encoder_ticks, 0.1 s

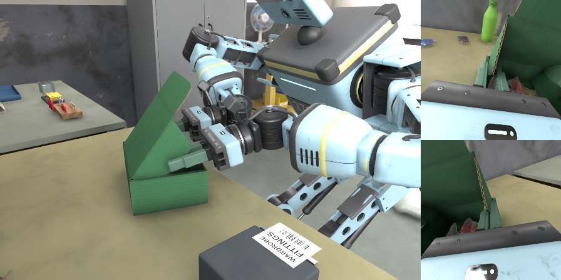R joints 142 -3 -116 100 23 -95 119, 622 57 874, 99 -6 -13, -6 -100 0, 2. L joints 116 60 -86 127 7 -63 84, 634 242 877, 97 -7 -23, -7 -100 -1, 16. Torso joints 233. Base. Camera 766 787 1143, -33 -87 -37, -93 36 0
3664,2014,732,3182,2307,968,3400,2,3372,2735,1071,3492,2128,1332,3002,16,233,0,0,2048

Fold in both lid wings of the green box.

3664,2011,730,3181,2305,965,3401,0,3372,2737,1073,3494,2128,1332,3002,16,233,0,0,2048
